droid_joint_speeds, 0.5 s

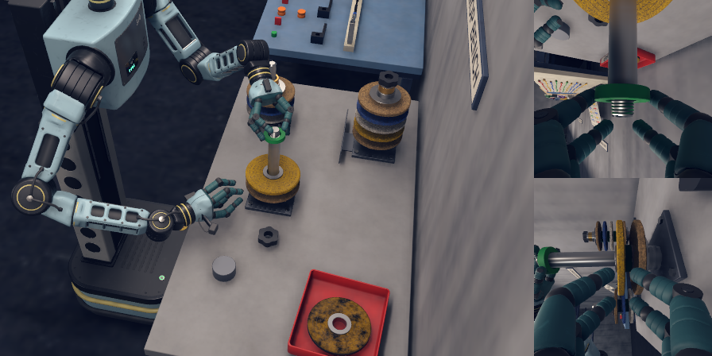R joints -29 41 0 108 -37 35 -112, 435 -214 92, 70 71 -5, -4 -4 -100, 15, tips 19 -16 131, 19 15 130, -19 15 131, -19 -16 131. L joints 31 -7 -30 102 33 -73 -107, 525 -127 254, 44 -76 -49, 87 50 0, 50, tips 18 32 131, 19 -34 131, -19 -19 129, -19 19 129. Torso joints 693. Base. Camera 702 -1256 1291, -12 68 -73, 98 19 2

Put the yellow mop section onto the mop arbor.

[0.00, -0.01, 0.00, -0.01, 0.00, 0.00, 0.00, 0.85, 0.000, 0.000, 0.000, 0.000, 0.000, 0.000, 0.000, 0.000, 0.000, 0.000, 0.000, 0.000, -0.27, 0.10, -0.06, -0.17, 0.04, 0.40, -0.25, 0.70, 0.000, -0.025, -0.008, 0.000, 0.038, -0.014, 0.000, 0.036, -0.012, 0.000, -0.036, -0.012, 0.003, 0.000, 0.000, 0.000]
